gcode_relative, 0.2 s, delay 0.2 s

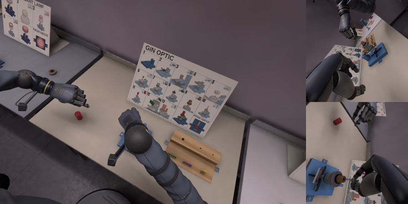R 451 67 1069, 45 -12 -88, 26 97 0, 1, tips 15 35 125, 16 58 126, 6 43 69, -10 41 61, -21 40 55. L 410 324 1032, 38 -32 -87, -20 89 -41, 22, tips 15 -22 124, 15 -72 125, 7 -44 74, -10 -40 66, -22 -40 59. Camera 216 -89 1647, 53 22 -82, 53 -84 12

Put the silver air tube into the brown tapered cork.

T1 G91 G1 X-0.6 Y0.8 Z-4.3 A-1.4 B-1.0 C0.0 S0.0
